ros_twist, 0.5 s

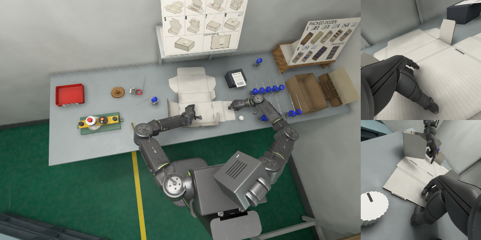R 491 -311 0, -4 18 -98, 25 95 17, 17, tips 14 19 89, 14 61 91, 5 36 63, -8 34 56, -18 33 50. L 508 -26 11, -4 -41 -91, -99 10 0, 63, tips 13 13 103, 13 -89 103, 6 -37 62, -9 -34 56, -18 -33 50. Base. Camera 142 246 1133, 27 -14 -95, -16 -98 9

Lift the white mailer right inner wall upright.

right_twist: {linear: {x: 0.002, y: 0.028, z: 0.000}, angular: {x: 0.00, y: 0.00, z: 0.00}}
right_gripper: {position: 0.019}
right_thumb: {thumb_x: 0.000, thumb_y: -0.003, thumb_z: 0.002}
right_index: {index_x: 0.000, index_y: 0.000, index_z: 0.000}
right_middle: {middle_x: 0.000, middle_y: 0.000, middle_z: 0.000}
right_ring: {ring_x: 0.000, ring_y: 0.000, ring_z: 0.000}
right_little: {little_x: 0.000, little_y: 0.000, little_z: 0.000}
left_twist: {linear: {x: 0.000, y: 0.000, z: 0.000}, angular: {x: 0.00, y: 0.00, z: 0.00}}
left_gripper: {position: 0.048}
left_thumb: {thumb_x: 0.001, thumb_y: 0.000, thumb_z: -0.002}
left_index: {index_x: 0.000, index_y: 0.000, index_z: 0.000}
left_middle: {middle_x: 0.000, middle_y: 0.000, middle_z: 0.000}
left_ring: {ring_x: 0.000, ring_y: 0.000, ring_z: 0.000}
left_little: {little_x: 0.000, little_y: 0.000, little_z: 0.000}
cmd_vel: {linear: {x: 0.000, y: 0.000}, angular: {z: -0.002}}
